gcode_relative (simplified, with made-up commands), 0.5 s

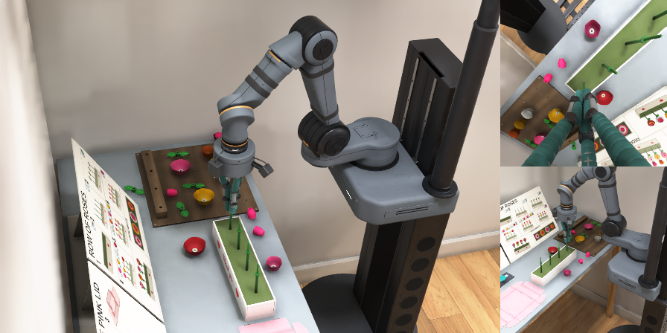R 465 71 128, 0 -1 -100, 0 100 -1, 2. Base. Camera 821 1331 1332, -23 -74 -63, -96 27 5

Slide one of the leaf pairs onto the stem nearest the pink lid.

G91 G1 X0.0 Y0.0 Z0.0 A0.0 B0.0 C0.0 S16.0
